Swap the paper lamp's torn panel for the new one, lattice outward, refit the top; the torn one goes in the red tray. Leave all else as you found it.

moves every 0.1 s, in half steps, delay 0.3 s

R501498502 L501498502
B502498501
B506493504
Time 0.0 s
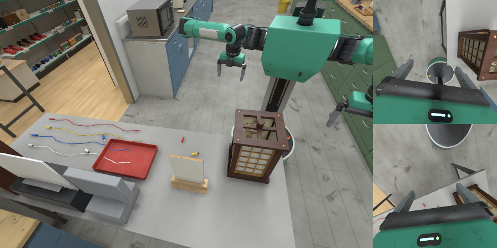C547 R551632450500600500587500450110e499591526 L626620340501600500414500551110e712578372

B512486508
B519478511
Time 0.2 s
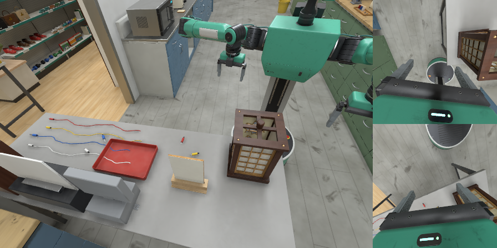C547 R551632450500600500587500450110e499591526 L626620340501600500414500551110e712578372

B525471515
B530465518
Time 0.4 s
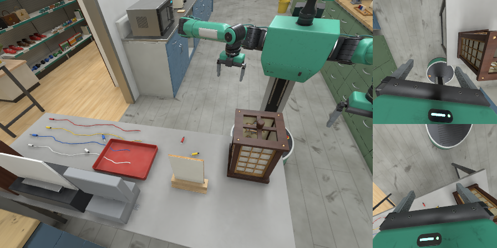C547 R550632448500600500587500451110e498591525 L625620339500600500413500550110e711578372

R499500503 B535460521
B539455524
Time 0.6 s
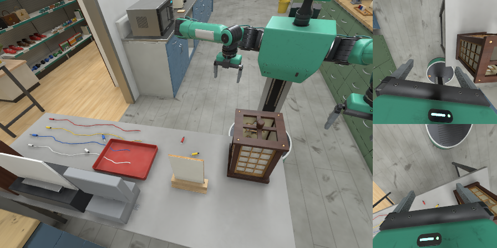C547 R544632445499600500588500452110e492591522 L622620337500600500413500548110e708578372

B543452526
B545449527
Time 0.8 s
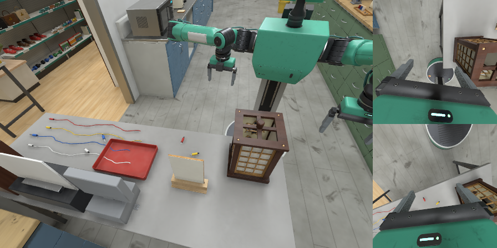C547 R536632440500600500589500455110e483591516 L616620334501600500411500546110e702578371

B547447528
B547447529
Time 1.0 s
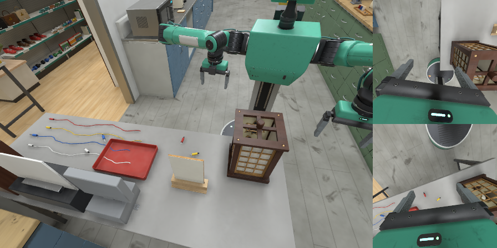C547 R526632433500600500591500458110e470591507 L610620331501600500410500543110e695578371

B548447529
B546448527
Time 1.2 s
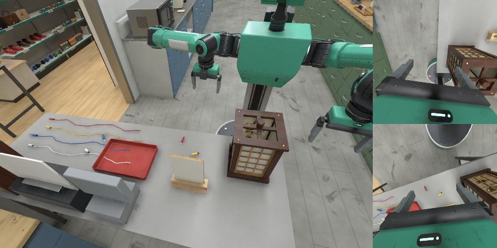C547 R515632425500600500592500462110e457591497 L603620326501600500408500539110e686578370

B543450526
B540454524
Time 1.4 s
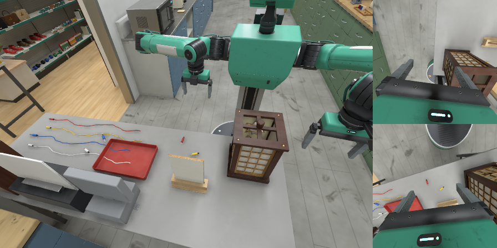C547 R503632416500600500594500466110e443591486 L596620321501600500406501535110e678578368

B537459522
L506498503 B532464519
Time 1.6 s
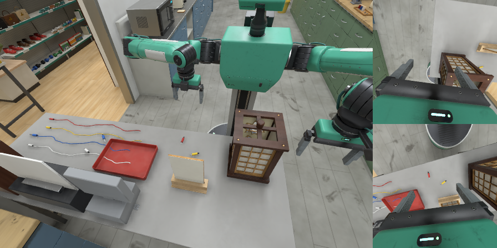C547 R493632407500600500595500469110e429591474 L589620316501600500405500531110e669578366

B526469517
B520476513
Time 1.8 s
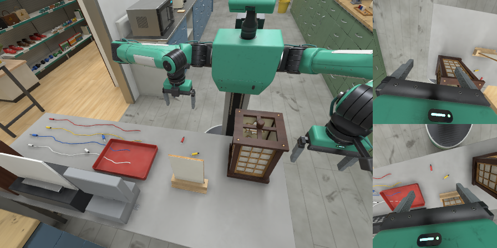C547 R484632400500600500596500473110e418591464 L583620311501600500404501528110e661578364

B515483509
B508491505
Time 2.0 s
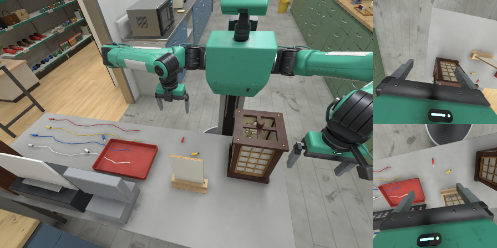C547 R478632393500600500597500475110e409591455 L580620307501600501403501525110e656578362

hold
hold
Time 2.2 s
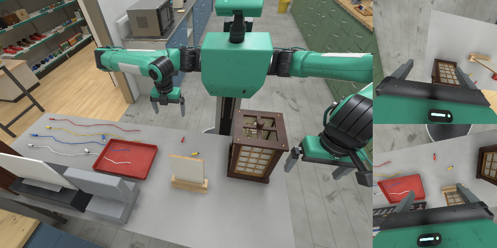C547 R474632389500600500597500477110e403591448 L577620305501600500403501524110e652578361

hold
hold
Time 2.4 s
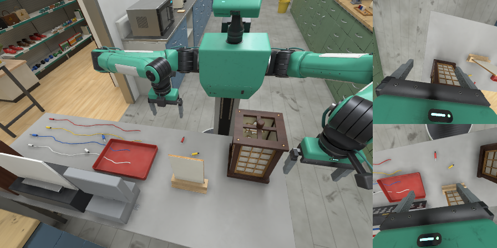C547 R472632387500600500597500478110e401591446 L576620304501600501403501523110e650578361

hold
hold
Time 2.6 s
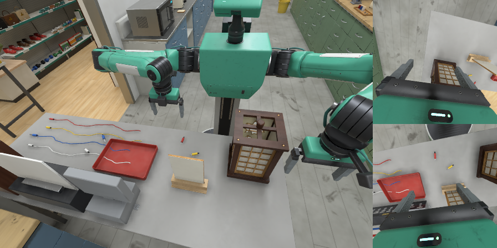C547 R473632388500600500597500478110e401591446 L577620305500600500403500523110e650578361

hold
hold
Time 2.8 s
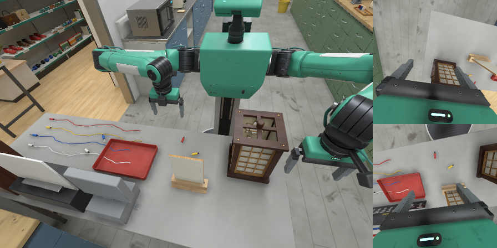C547 R473632387500600500597500478110e401591446 L577620304501600500403500523110e650578361

R517494501500508500494 L496496528500500500494
R534492498500518500484 L487496557500500500483
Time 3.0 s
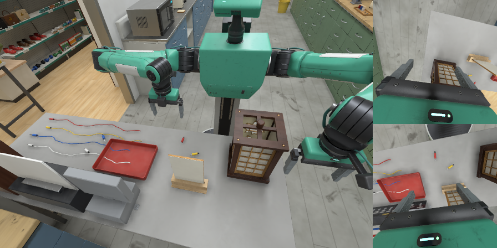C547 R473632387500600500597500478110e401591446 L577620304501600501403501523110e650578361

R552488497500528500500 L481494586498500501500
R562484498500536500490 L480492603498500501489
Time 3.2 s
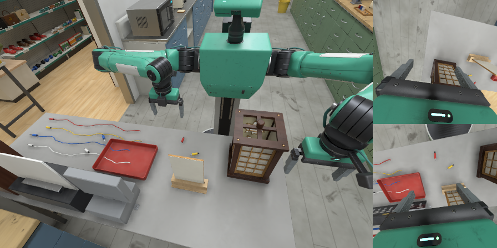C547 R473632387500600500597500477110e401591446 L577620305501600500403500523110e650578361

R568482497500538500500e535462449 L477492611e519484517
R568484497498538501490e539458452 L475492615501500502490e512480516
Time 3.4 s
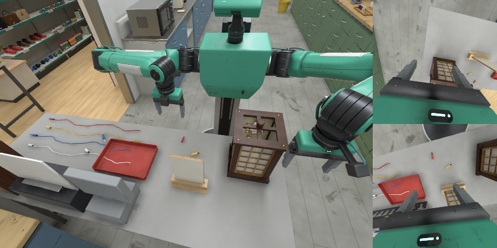C547 R477631387500600500595500469094e402589443 L575620312501600500403501523093e652577362

R568484497500538500500e541460452 L473492616e508480514
R568484497500538500491 L473492616503500501489e502482511
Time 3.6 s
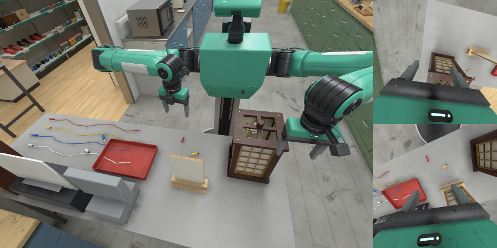C547 R484630387500600500590500456084e405586438 L572619323500600499403501523082e655576364

R568484497500538500500 L474492613e495480508
R565484496499536498495 L474494609502500499495e490478506
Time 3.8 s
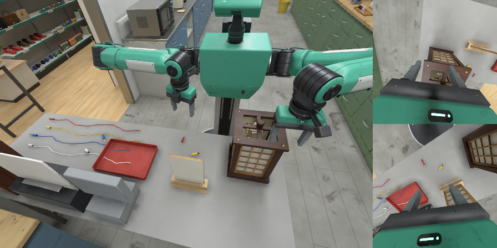C547 R491628386499600500583500444074e409582433 L570618335500600499403500523072e657574366

R552486497499530498500 L480494588e489480504
R538490501499522498500 L486496566e490486503
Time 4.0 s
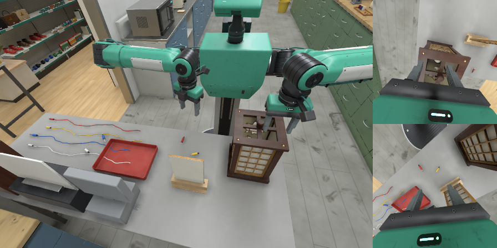C547 R498627386499600500574501433065e414577428 L567618346500600499403500523061e657572367

R519496500 L492496537
R505498501500502500500
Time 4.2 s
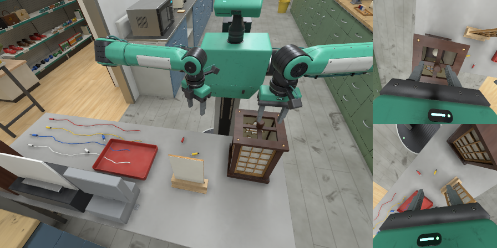C547 R505625385500600500565500424060e419573424 L564617357500600499403500523056e657569368

hold
hold
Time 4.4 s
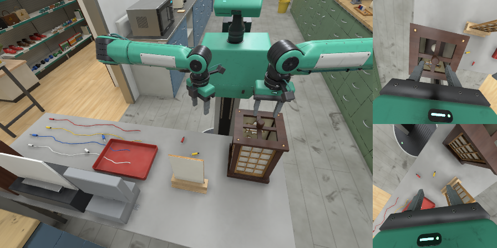C547 R508625385500600500560500420060e422571422 L563617363500600499403500523056e656567369

hold
hold
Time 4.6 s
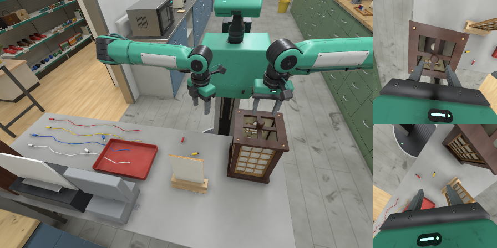C547 R509625385500600500560500420060e422570421 L563617363500600500403500523056e655567369

R500498504 L500498504
R500496504 L499496505
hold
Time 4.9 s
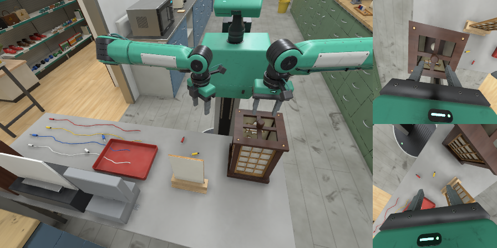C547 R509625385500600500560500420060e422570421 L563617363500600500403500523056e655567369

hold
hold
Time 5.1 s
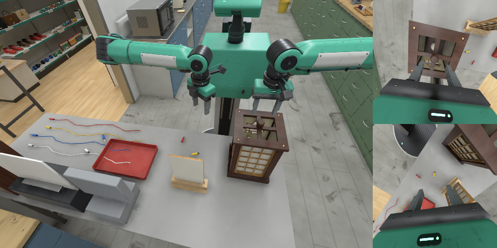C547 R509624385500600500560500420060e422570421 L563617363500600500403500523056e655567369

L502522499500500500497
L503546498
L505560497500500500495
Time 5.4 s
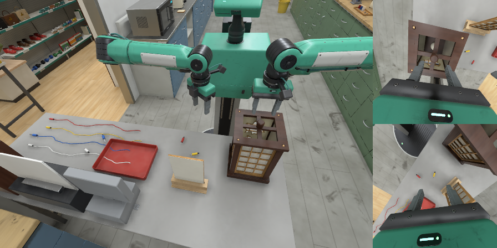C547 R508624385500600500560500420060e422570421 L563616364500600500403500523056e655567369

L503558498498500501491e503524489
L502552499e501518490
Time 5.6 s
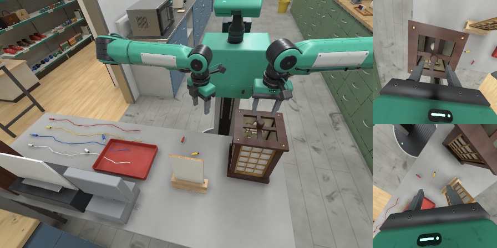C547 R508624385500600500560500420060e422570421 L563618363500600500403500523053e655568368

L501542502e499516491
L499524503
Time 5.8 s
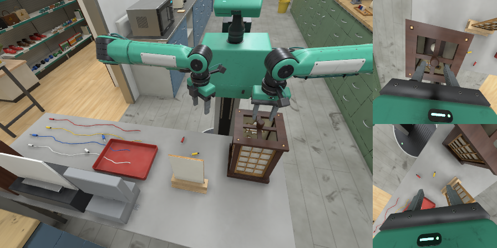C547 R508624385500600500560500420060e422570421 L563624363500600500403500523048e656571367

L499508503
hold
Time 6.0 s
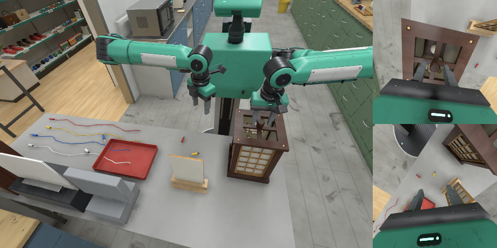C547 R509624385500600500560500420060e422570421 L563630363500600500403500523044e656573366

L501498502500500500460
L501498502500500500460
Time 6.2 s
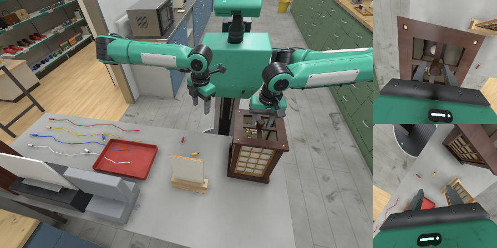C547 R509624385500600500560500420060e422570421 L563634363500600499403500523044e656574365

L501498502500500500468
hold
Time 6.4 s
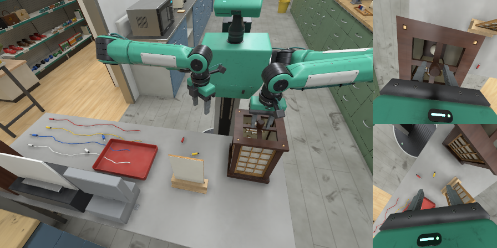C547 R508624385500600500560500420060e422570421 L563634363500600499403500523044e656574365

hold
hold
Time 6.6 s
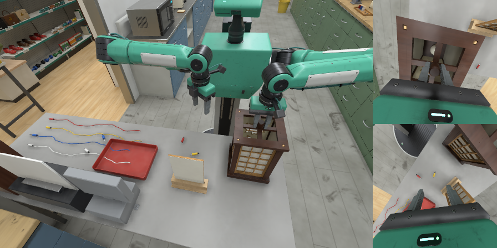C547 R508624385500600500560500420060e422570421 L563634363500600500403500523027e656574365

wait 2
R519500500500508500500 L499478503
R539500500500516500496 L503458501
R562500498498526501500 L516444484
R575500497498532501497 L531444466
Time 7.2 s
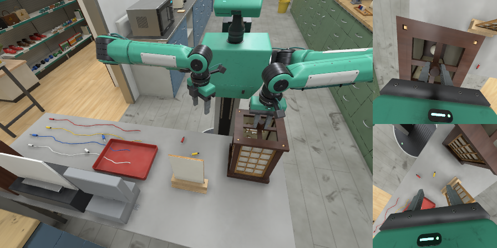C547 R508624385500600500560500420060e422570421 L563634363500600500403500523027e656574365

R581502496500534500500e569466459 L549462441e534508515
R583502495499534498497e573466462 L561486422e540520513
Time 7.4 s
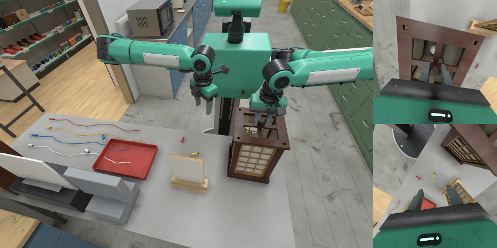C547 R512624385500600500555500417056e425569419 L563630362500600500403500523027e656573366

R582502493499534498500e575470465 L566498415500500500500e539528512
R583502495499534498497e578472468 L565498413e533528508
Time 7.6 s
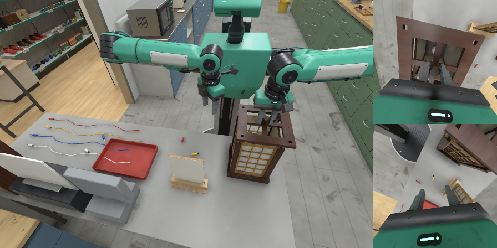C547 R520625385499600500545500411053e431566414 L566624359500600500403500523027e659572368

R580502497499536498500 L565498413e527524507
R580500497499536498497 L564498416e521520504
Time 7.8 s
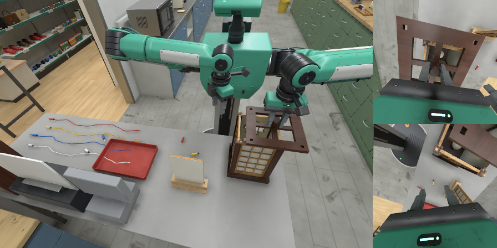C547 R528625384499600500534500406050e439562411 L572622351500600500403500523027e663574369

R580500497500534500500 L564498416e514520501
R579502495500534500500 L560498420e509516499
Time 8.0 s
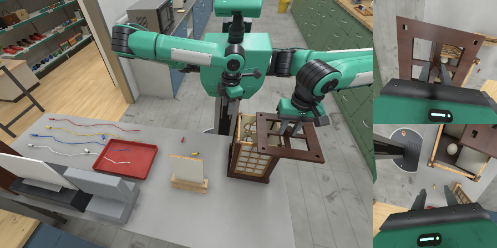C547 R537626383500600500521500402047e448558407 L579622341500600500403499523027e667577370

R579502495499534498500 L549498434
R572500497497532499496 L534496455
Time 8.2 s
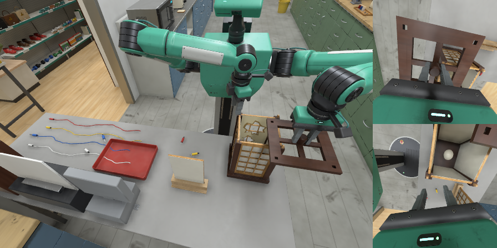C547 R546626383500600500508500400044e456555405 L586622332500600500403499523027e670579371

R557500499497526499500 L515496477
R540500502499518498500
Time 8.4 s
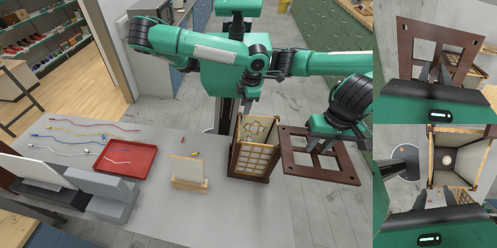C547 R555626382499600501496501400044e465553403 L593622323500600501403499523027e671581372

R520498502 L497498502
R504498502499502498500
